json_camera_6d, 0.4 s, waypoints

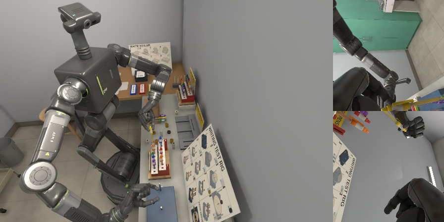R -41 325 679, 98 -12 -17, -5 -92 39, 9, tips 15 30 124, 16 64 125, 6 44 74, -10 41 66, -21 39 60. L -81 86 860, 31 95 -8, 91 -27 33, 1, tips 15 -35 124, 16 -57 126, 6 -45 63, -10 -43 56, -22 -42 51. Base. Camera 928, -4 -74 -67
{"right": {"position": [-0.041, 0.325, 0.679], "rotation": [0.202, 0.375, 0.905, -0.045, -0.919, 0.392], "gripper": 0.009, "thumb": [0.015, 0.030, 0.124], "index": [0.016, 0.064, 0.125], "middle": [0.006, 0.044, 0.074], "ring": [-0.010, 0.041, 0.066], "little": [-0.021, 0.039, 0.060]}, "left": {"position": [-0.081, 0.086, 0.860], "rotation": [-0.288, 0.171, 0.942, 0.906, -0.269, 0.326], "gripper": 0.001, "thumb": [0.015, -0.035, 0.124], "index": [0.016, -0.057, 0.126], "middle": [0.006, -0.045, 0.063], "ring": [-0.010, -0.043, 0.056], "little": [-0.022, -0.042, 0.051]}, "base": [0.000, 0.000, 0.000]}

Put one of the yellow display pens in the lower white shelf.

{"right": {"position": [-0.041, 0.324, 0.679], "rotation": [0.203, 0.376, 0.904, -0.046, -0.919, 0.392], "gripper": 0.010, "thumb": [0.015, 0.030, 0.124], "index": [0.015, 0.065, 0.125], "middle": [0.006, 0.044, 0.073], "ring": [-0.010, 0.041, 0.066], "little": [-0.021, 0.039, 0.060]}, "left": {"position": [-0.080, 0.116, 0.872], "rotation": [-0.238, 0.191, 0.952, 0.919, -0.275, 0.284], "gripper": 0.000, "thumb": [0.017, -0.046, 0.120], "index": [0.018, -0.046, 0.122], "middle": [0.006, -0.045, 0.063], "ring": [-0.010, -0.042, 0.056], "little": [-0.022, -0.042, 0.051]}, "base": [0.000, 0.000, 0.000]}
